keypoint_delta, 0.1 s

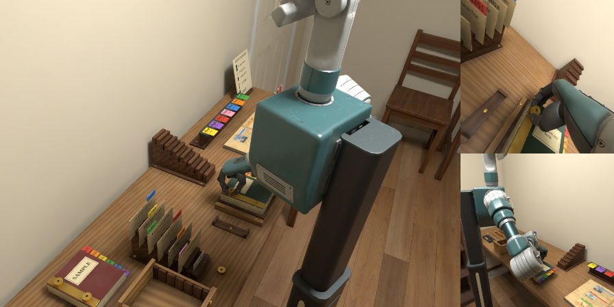R 83 876 966, 0 100 -1, -95 0 31, 13, tips 14 32 124, 23 58 125, 6 61 125, -10 43 56, -22 42 51. Base. Camera 955, 6 60 80, 100 -9 0

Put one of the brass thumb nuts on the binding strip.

R498501499484500497517500506t502513497i500498499m500492497r500500500l500499501 B500500500
